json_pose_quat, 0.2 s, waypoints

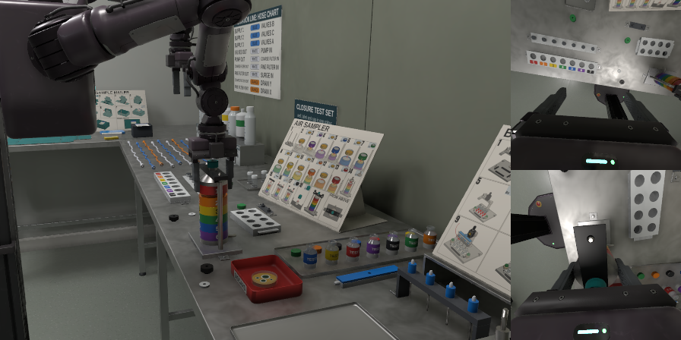R 395 -116 158, 0 0 -100, 100 -8 0, 71. L 435 271 366, 0 0 -100, 0 -100 0, 110. Base. Camera 22 -1150 454, 42 88 -23, 90 -43 1
{"right": {"position": [0.395, -0.116, 0.158], "rotation": [0.001, 0.735, 0.678, -0.001], "gripper": 0.071}, "left": {"position": [0.435, 0.271, 0.366], "rotation": [0.001, 1.000, 0.000, -0.001], "gripper": 0.110}, "base": [0.000, 0.000, 0.000]}

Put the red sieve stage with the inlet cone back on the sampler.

{"right": {"position": [0.395, -0.116, 0.150], "rotation": [0.002, 0.738, 0.674, 0.000], "gripper": 0.062}, "left": {"position": [0.435, 0.272, 0.366], "rotation": [0.000, 1.000, 0.000, -0.001]}}
